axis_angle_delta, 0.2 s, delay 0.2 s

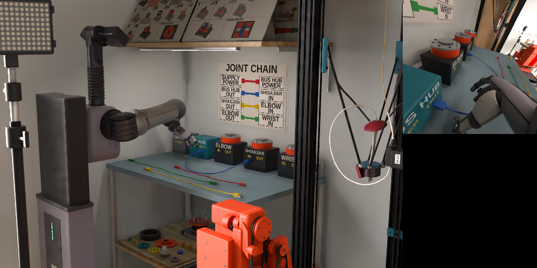R 582 20 938, 55 -2 -83, -17 -98 -8, 39, tips 13 3 99, 13 73 98, 6 36 62, -8 33 55. Base. Camera -1001 -1725 1401, 67 72 -17, 73 -68 0

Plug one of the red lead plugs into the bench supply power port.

position: -3.7 -2.5 0.1; rotation: 0.59 0.54 -0.60 26.8; gripper: 1.7; thumb: 0.1 1.7 -0.9; index: 0.1 -1.3 -0.6; middle: 0.0 0.0 0.0; ring: 0.0 0.0 0.0
base: 0.0 0.0 0.0
